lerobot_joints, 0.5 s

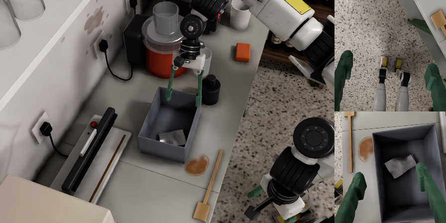R joints 165 63 -107 108 -74 25 -89, 589 -364 206, 30 36 -89, 77 -64 0, 88. L joints 169 9 -112 82 -85 45 156, 581 112 255, 0 0 -100, 0 -100 0, 124. Torso joints 330. Camera 943 327 1159, -24 -56 -80, -91 42 -2
{"right_j1.pos": 164.9, "right_j2.pos": 63.3, "right_j3.pos": -107.0, "right_j4.pos": 107.5, "right_j5.pos": -74.1, "right_j6.pos": 24.6, "right_j7.pos": -89.4, "right_grip.pos": 71, "left_j1.pos": 169.1, "left_j2.pos": 9.2, "left_j3.pos": -112.1, "left_j4.pos": 81.7, "left_j5.pos": -84.7, "left_j6.pos": 45.2, "left_j7.pos": 155.9, "left_grip.pos": 100, "t1.pos": 329.7}

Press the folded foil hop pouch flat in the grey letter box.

{"done": true}
